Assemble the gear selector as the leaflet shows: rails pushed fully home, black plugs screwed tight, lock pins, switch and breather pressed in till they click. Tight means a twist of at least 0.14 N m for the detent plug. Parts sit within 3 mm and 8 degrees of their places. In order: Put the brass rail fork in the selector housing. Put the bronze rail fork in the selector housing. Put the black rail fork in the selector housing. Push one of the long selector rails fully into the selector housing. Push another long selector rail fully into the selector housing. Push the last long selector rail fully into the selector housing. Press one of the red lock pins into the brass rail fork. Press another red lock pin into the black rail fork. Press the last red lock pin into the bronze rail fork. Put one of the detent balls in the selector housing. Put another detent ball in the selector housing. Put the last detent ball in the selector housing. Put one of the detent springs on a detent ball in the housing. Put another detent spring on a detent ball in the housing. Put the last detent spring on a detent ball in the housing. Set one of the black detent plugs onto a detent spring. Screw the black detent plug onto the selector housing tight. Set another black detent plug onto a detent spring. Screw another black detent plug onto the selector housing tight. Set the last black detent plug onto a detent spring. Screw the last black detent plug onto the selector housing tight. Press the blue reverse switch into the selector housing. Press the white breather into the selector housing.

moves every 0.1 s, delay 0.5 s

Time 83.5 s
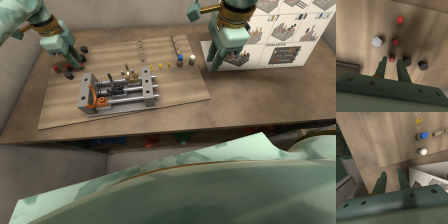C566 R536575324499600500485500599030e607520309 L409596345500600500484500599028e394547275

hold
L500499499500500500500
hold
L501497500
L501486500
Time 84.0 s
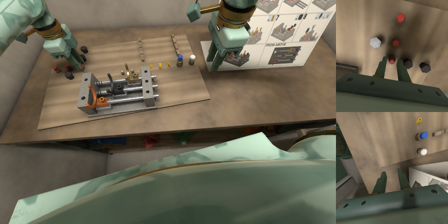C566 R536575324499600500485500599030e607520309 L410598345500600500484500599028e395548275

L503473498
L514459494
L528453489
L542461484
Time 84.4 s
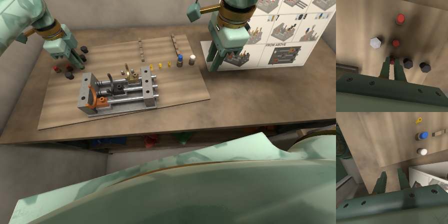C566 R536575324499600500485500599030e607520309 L409598345500600500485500599013e394548275

L553473480
L559485478
L561493477
L563497477
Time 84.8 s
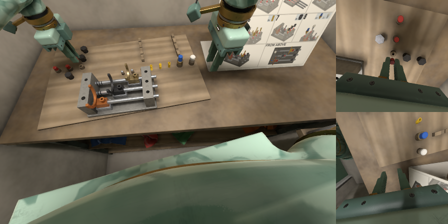C566 R536575324499600500485500599030e607520309 L412587344500600501485499599013e393543275

L563499477
L562502477
L558505478
L540513484
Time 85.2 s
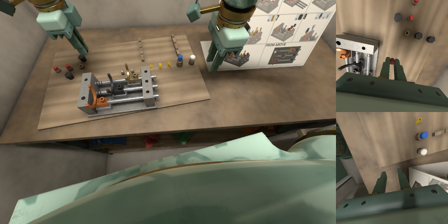C566 R536575324499600500485500599030e607520309 L433575337499600501485499599013e395534277

L521519492
L507514496
L502504498
hold
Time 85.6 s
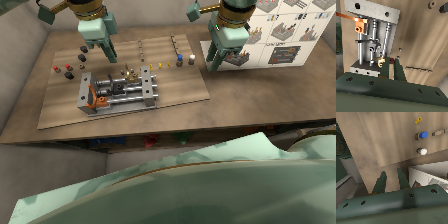C566 R536575324499600500485500599030e607520309 L460575327499600500485499599013e404529283

hold
L500502501500499500500
L500505501
L500506501
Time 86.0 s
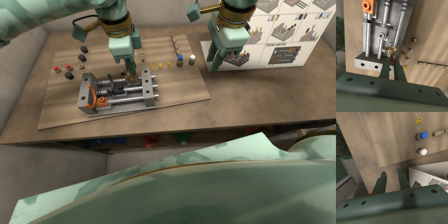C566 R536575324499600500485500599030e607520309 L472581323500600500485500599013e410532286

L500505500
L500504499
L500505500
hold
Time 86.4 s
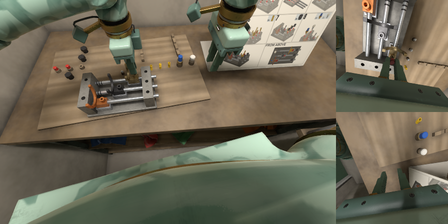C566 R536575324499600500485500599030e607520309 L472581323500600500484500599013e410532286

hold
hold
L500505500
L500508500
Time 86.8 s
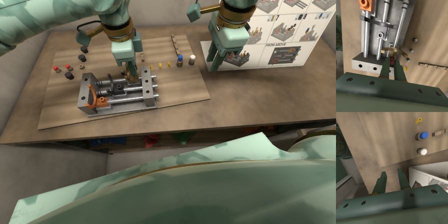C566 R536575324499600500485500599030e607520309 L472583323500600500484500599013e410534287

L500510500
L499511500
L499511500
L500509500
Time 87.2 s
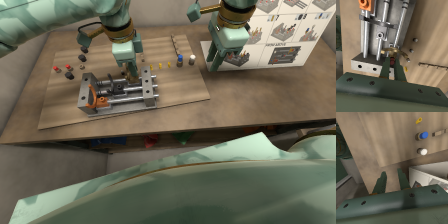C566 R536575324499600500485500599030e607520309 L472584323500600500484500599013e410534287

Le500510500
hold
hold
hold
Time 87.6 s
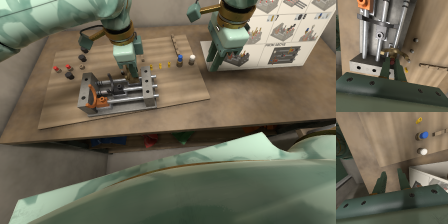C566 R536575324499600500485500599030e607520310 L472586324500600500484500599013e410536287

L499502500
L499498500
L500497499
L500497499
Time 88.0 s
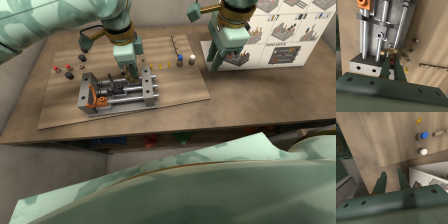C566 R536575324499600500485500599030e607520310 L472585324500600500484500599013e410537287

hold
hold
L500498500500500500516
hold
hold
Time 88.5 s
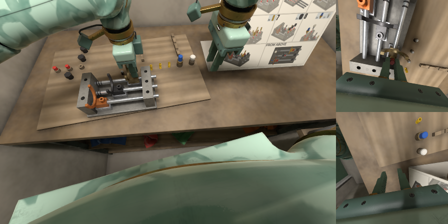C566 R536575323499600500485500599030e607520309 L472585323500600500484500599013e410536286

hold
L500498499
L500488499
L497479500
